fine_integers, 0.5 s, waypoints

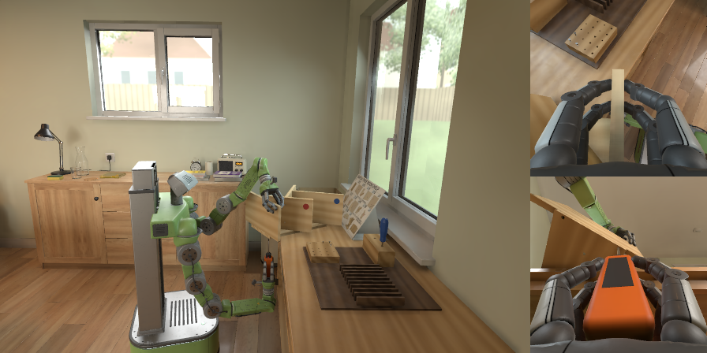R 488 -177 596, -1 1 100, -28 -96 0, 35, tips 17 -26 144, 18 25 144, -18 26 145, -18 -24 145. L 502 -239 901, 17 -62 -77, -97 -26 0, 8, tips 19 10 145, 18 -13 146, -18 -13 145, -18 11 145. Base. Camera 74 -1603 1362, 26 94 -20, 97 -26 1
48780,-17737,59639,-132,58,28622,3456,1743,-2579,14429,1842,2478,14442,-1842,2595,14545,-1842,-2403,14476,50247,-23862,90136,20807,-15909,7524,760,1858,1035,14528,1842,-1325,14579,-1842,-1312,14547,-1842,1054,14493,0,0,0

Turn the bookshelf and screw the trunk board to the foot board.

48773,-17615,56350,-59,85,28785,1977,1802,1078,12619,1842,-2367,11484,-1842,-2568,11356,-1842,2589,11366,50142,-23758,90615,20770,-15907,7549,885,1846,1146,14533,1842,-1451,14605,-1842,-1440,14578,-1842,1211,14555,-9,5,2
